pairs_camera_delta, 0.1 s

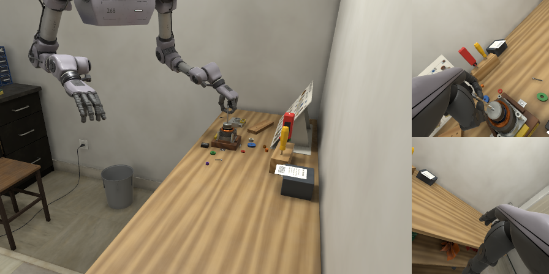R -382 -63 1016, 15 98 11, 74 -4 -67, 96, tips 15 -12 123, 26 105 124, 5 106 125, -16 106 122, -40 102 103. L 111 -113 1467, 5 93 37, -83 -17 52, 0, tips 15 -36 109, 21 -53 110, 5 -45 63, -12 -42 57, -28 -40 51. Base. Camera 658, 3 -91 -41

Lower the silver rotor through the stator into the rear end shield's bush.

R: position x=+0 y=+0 z=+0 | L: position x=+0 y=+1 z=+1 grip=+1 thumb thumb_x=+2 thumb_y=-7 thumb_z=-4 index index_x=+0 index_y=+7 index_z=-4 middle middle_x=+0 middle_y=+0 middle_z=+0 ring ring_x=+0 ring_y=+1 ring_z=+1 little little_x=+0 little_y=+0 little_z=+0 | base forward=+0 left=+0 turn_left=+0.0
